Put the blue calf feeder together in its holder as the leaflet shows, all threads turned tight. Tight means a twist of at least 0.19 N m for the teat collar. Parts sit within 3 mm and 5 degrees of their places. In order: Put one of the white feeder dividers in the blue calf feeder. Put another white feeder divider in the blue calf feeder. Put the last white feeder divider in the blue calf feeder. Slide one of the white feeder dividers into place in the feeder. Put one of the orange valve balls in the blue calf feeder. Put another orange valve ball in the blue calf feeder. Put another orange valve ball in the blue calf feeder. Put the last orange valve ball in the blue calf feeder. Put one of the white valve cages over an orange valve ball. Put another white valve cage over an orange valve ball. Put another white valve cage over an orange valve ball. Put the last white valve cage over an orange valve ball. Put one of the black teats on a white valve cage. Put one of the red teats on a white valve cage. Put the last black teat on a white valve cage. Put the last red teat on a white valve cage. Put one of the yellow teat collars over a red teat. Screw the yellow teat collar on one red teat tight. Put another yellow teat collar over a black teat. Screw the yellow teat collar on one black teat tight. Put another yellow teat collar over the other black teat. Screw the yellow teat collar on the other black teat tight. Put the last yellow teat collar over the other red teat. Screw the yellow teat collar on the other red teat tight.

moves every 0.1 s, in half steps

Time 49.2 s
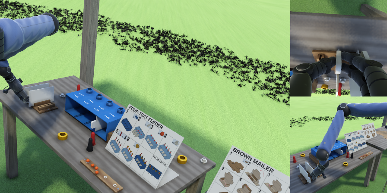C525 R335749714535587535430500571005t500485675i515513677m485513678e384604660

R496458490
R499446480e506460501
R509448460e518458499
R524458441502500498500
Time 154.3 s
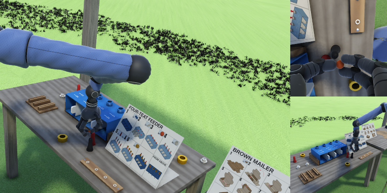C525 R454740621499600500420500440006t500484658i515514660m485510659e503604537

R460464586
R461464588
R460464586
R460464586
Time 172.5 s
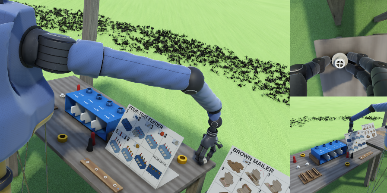C525 R627765621500600500420500440037t500469677i515529678m485528678e563615555

Rt500505500i500496500m500496500
Rt500505500i500496500m500496500
Rt500501499i500501500m500501500
Rt500505498i500498499m500498499
Rt500509497i500496498m500495498
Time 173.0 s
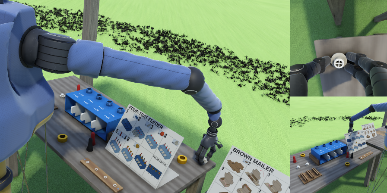C525 R627765621500600500420500440033t500470676i515527678m485525678e563615554

Rt500511497i500494498m500493498
Ri500494499
hold
hold
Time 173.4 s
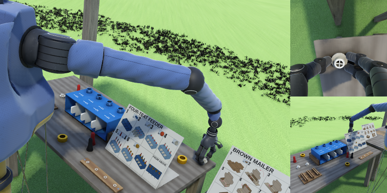C525 R627765621500600500420500440030t500472676i515526677m485524677e563615554

R495484497i500494499
R494464499
R490434502
R484412503t500505499i500495499m500496499
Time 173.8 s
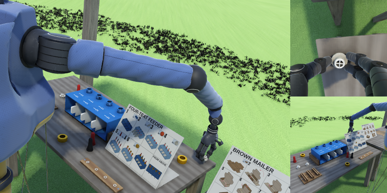C525 R627758622500600500420500440030t500473676i515527678m485525677e564610551

R475402506m500495499
R464402512t500507498i500494498e507452484
R450410519t500508497m500494498e507456491
R439420525t500509497i500493498
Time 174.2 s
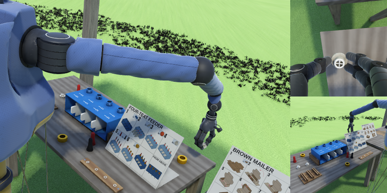C525 R619738624500600501420501440030t500472676i515526678m485524678e567598542

R430428530
R424436531
R417446535t500508498
R411454538
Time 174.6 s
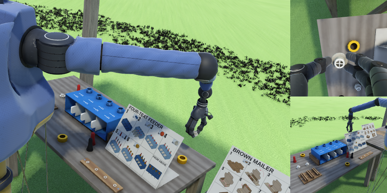C525 R606726630500600501420501440030t500473676i515526678m485524677e568592538

R409460538e498484521
R407464538
R406468541
R405470539
